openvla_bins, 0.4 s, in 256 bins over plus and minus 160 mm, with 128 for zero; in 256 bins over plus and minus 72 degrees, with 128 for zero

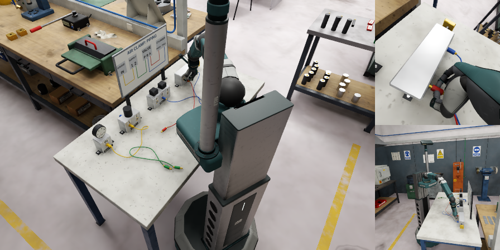R -6 -289 1753, -48 75 46, 56 -14 81, 1, tips 16 35 106, 19 56 108, 6 45 62. Base. Camera 1105, 0 -69 -72

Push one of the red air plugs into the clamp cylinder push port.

125 126 129 123 131 131 0 128 128 128 128 128 128 128 128 128 128 128 128
